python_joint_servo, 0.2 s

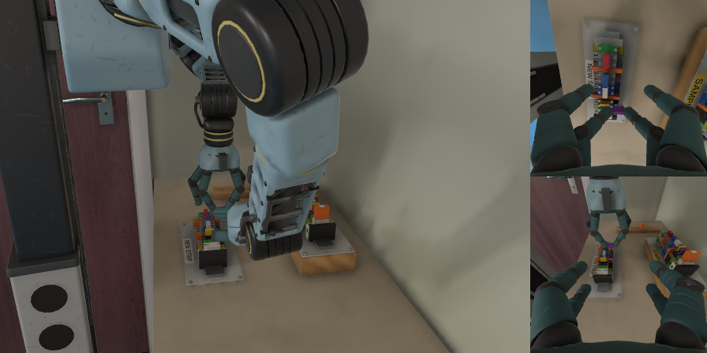R joints 76 77 -148 119 -160 -29 -82, 225 -148 156, 13 90 -41, 99 -15 0, 81, tips 19 -49 131, 19 49 131, -19 49 131, -19 -49 131. L joints 50 24 -102 120 -136 87 98, 226 28 111, 0 2 -100, 100 -6 0, 66, tips 18 41 131, 19 -41 131, -19 -16 133, -19 15 132. Torso joints 857. Base. Camera -5 -832 542, 34 86 -39, 94 -35 3
right.servo_j([1.320, 1.348, -2.576, 2.082, -2.797, -0.513, -1.437])
right.gripper.move(0.081)
right.move_thumb(0.019, -0.049, 0.131)
right.move_index(0.019, 0.049, 0.131)
right.move_middle(-0.019, 0.049, 0.131)
right.move_ring(-0.019, -0.049, 0.131)
left.servo_j([0.873, 0.427, -1.784, 2.101, -2.373, 1.520, 1.716])
left.gripper.move(0.066)
left.move_thumb(0.018, 0.041, 0.131)
left.move_index(0.019, -0.041, 0.131)
left.move_middle(-0.019, -0.016, 0.133)
left.move_ring(-0.019, 0.015, 0.132)
torso.move(0.857)
base.move(0.000, 0.000, 0.000)

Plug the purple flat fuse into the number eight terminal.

right.servo_j([1.320, 1.347, -2.575, 2.083, -2.796, -0.511, -1.437])
right.move_thumb(0.019, -0.048, 0.131)
left.servo_j([0.832, 0.325, -1.833, 2.045, -2.422, 1.517, 1.709])
left.move_middle(-0.019, -0.003, 0.128)
left.move_ring(-0.019, 0.002, 0.127)
